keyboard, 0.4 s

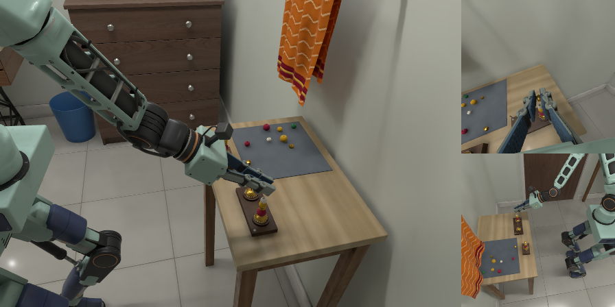R 95 510 499, 82 57 7, 10 -2 -100, 12. Base. Camera 653, 3 65 76, 100 -5 0

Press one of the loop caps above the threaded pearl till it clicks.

> a1 f2 s4 x5
